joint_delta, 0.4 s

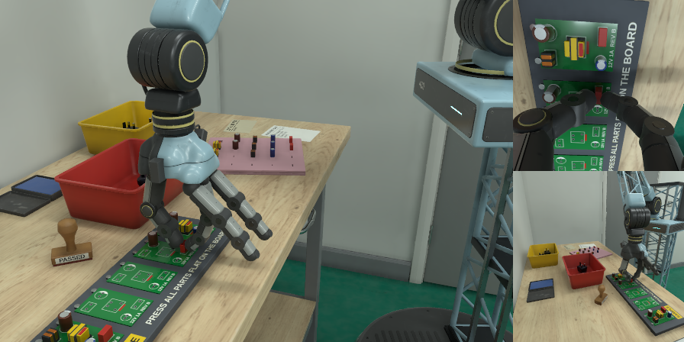R joints -3 49 35 103 -41 41 -102, 639 316 46, -1 0 -100, -95 30 1, 4, tips 0 -15 176, 30 125 157, 0 12 179, -30 124 157. Torso joints 562. Camera 507 962 431, 2 -92 -39, -100 -2 0

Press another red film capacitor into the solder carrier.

R496508494498495493503496t500522489i500488510m500466481r500488510
